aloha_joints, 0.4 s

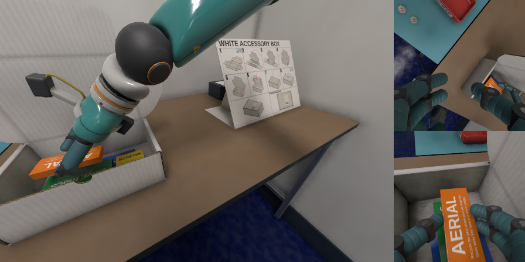R joints 95 42 -102 106 -135 19 -54, 457 83 872, 26 68 -68, 97 -21 15, 34, tips 0 -27 146, 12 21 146, -12 26 147. L joints 26 113 -15 122 -64 54 -21, 397 339 1030, 30 -30 -90, 57 -70 42, 29, tips 0 23 146, 12 -22 146, -12 -22 146. Torso joints 473. Base. Head -28 33. Camera 186 -42 1045, 74 -39 -55, -47 -88 0
[0.448, 1.974, -0.265, 2.130, -1.114, 0.936, -0.375, 0.23, 0.000, 0.023, 0.146, 0.012, -0.022, 0.146, -0.012, -0.022, 0.146, 1.662, 0.726, -1.782, 1.847, -2.361, 0.331, -0.950, 0.27, 0.000, -0.027, 0.146, 0.012, 0.021, 0.146, -0.012, 0.026, 0.147, 0.473, 0.000, 0.000, 0.000, -0.489, 0.577]

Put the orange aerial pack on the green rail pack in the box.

[0.448, 1.976, -0.266, 2.130, -1.113, 0.935, -0.376, 0.23, 0.000, 0.024, 0.146, 0.012, -0.022, 0.147, -0.012, -0.022, 0.146, 1.594, 0.707, -1.768, 1.813, -2.407, 0.331, -0.961, 0.15, 0.000, -0.025, 0.146, 0.012, 0.021, 0.146, -0.012, 0.023, 0.146, 0.473, 0.000, 0.000, 0.000, -0.488, 0.577]
